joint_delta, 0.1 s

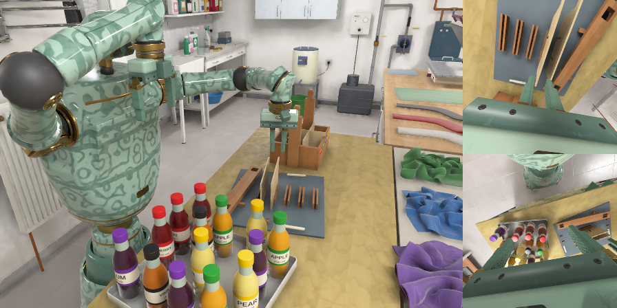R joints 135 31 -78 112 -97 131 -138, 333 -103 1207, 0 0 -100, 0 100 0, 110. L joints 103 37 -83 88 135 -123 19, 547 204 1015, 0 0 -100, -97 -26 0, 21. Torso joints 280. Base. Camera 826 -724 1440, -39 82 -42, 91 42 -2

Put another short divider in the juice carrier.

R500501500500500500500500 L470498511502469512459500
